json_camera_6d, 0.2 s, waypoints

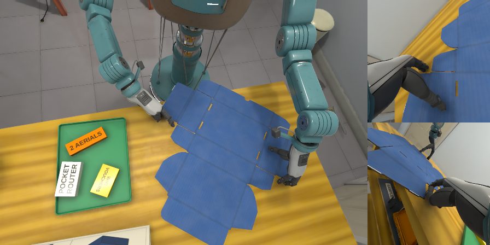R -97 -16 673, 9 49 87, 75 54 -38, 0, tips 33 78 95, 29 111 121, 6 41 64. L 324 148 640, -15 22 96, -22 -96 19, 96, tips 15 12 123, 21 -106 124, 4 -105 125. Base. Camera 1449, 12 -32 -94
{"right": {"position": [-0.097, -0.016, 0.673], "rotation": [0.651, -0.688, 0.320, 0.754, 0.538, -0.377], "gripper": 0.000, "thumb": [0.033, 0.078, 0.095], "index": [0.029, 0.111, 0.121], "middle": [0.006, 0.041, 0.064]}, "left": {"position": [0.324, 0.148, 0.640], "rotation": [-0.964, 0.188, -0.189, -0.223, -0.957, 0.185], "gripper": 0.096, "thumb": [0.015, 0.012, 0.123], "index": [0.021, -0.106, 0.124], "middle": [0.004, -0.105, 0.125]}, "base": [0.000, 0.000, 0.000]}

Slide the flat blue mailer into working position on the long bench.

{"right": {"position": [-0.091, -0.022, 0.680], "rotation": [0.650, -0.690, 0.320, 0.757, 0.546, -0.361], "gripper": 0.000, "thumb": [0.033, 0.078, 0.095], "index": [0.029, 0.108, 0.122], "middle": [0.006, 0.041, 0.064]}, "left": {"position": [0.326, 0.134, 0.650], "rotation": [-0.964, 0.188, -0.190, -0.220, -0.962, 0.164], "gripper": 0.096, "thumb": [0.015, 0.012, 0.123], "index": [0.021, -0.106, 0.124], "middle": [0.004, -0.109, 0.125]}, "base": [0.000, 0.000, 0.000]}
